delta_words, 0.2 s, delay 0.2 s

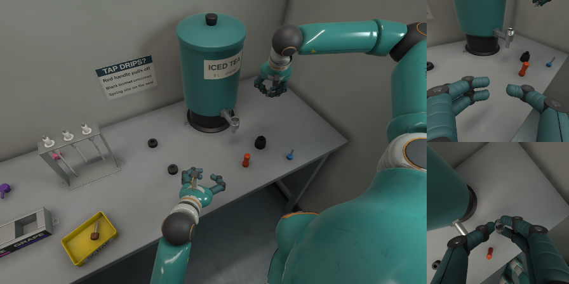R 193 523 638, 4 94 34, 99 0 -11, 7, tips 0 -12 145, 12 12 146, -12 12 146. L -10 646 388, 26 43 87, 96 -5 -27, 24, tips 0 21 129, 12 -20 130, -12 -20 130. Base. Camera 756, 1 78 62, 100 -1 0

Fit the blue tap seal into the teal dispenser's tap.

R right 0 close 7t500505498i500495498m500495498 L right 111 up 1 away 49 tipaway 6 cw 8 tipright 2 open 1t500500500i500500501m500500501
